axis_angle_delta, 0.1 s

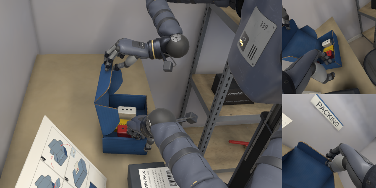R 486 -111 260, 60 -8 -79, 80 -4 61, 0, tips 15 42 123, 25 55 126, 6 55 126, -10 43 56, -22 42 51. L 373 49 89, 1 -1 -100, -30 95 -2, 35, tips 15 -22 124, 24 -72 125, 6 -71 125, -10 -40 66, -22 -39 59. Base. Camera 458 593 723, -9 -78 -63, -100 5 8

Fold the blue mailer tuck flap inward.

right position: 0.1 -0.1 -0.2; rotation: -0.26 0.97 0.01 1.4; thumb: 0.1 -0.2 0.0; index: 0.1 0.2 0.0; middle: 0.0 0.2 0.0; ring: 0.0 -0.1 0.1; little: 0.0 0.0 0.0
left position: 0.1 0.0 -0.9; rotation: 0.77 0.63 -0.02 1.1; gripper: 4.6; thumb: 0.0 0.0 0.0; index: 0.0 0.1 0.0; middle: 0.0 -2.3 0.4; ring: 0.0 0.0 0.0; little: 0.1 0.0 0.0
base: 0.0 0.0 0.0
